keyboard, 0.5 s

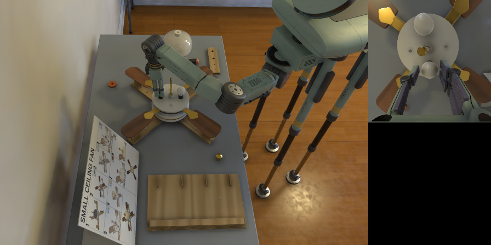R -51 1103 1031, 11 99 0, -8 1 -100, 46. Base. Camera 2042, 4 79 61, 100 -5 0

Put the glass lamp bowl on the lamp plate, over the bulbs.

> a6 r52 w13 q4 j2 z14
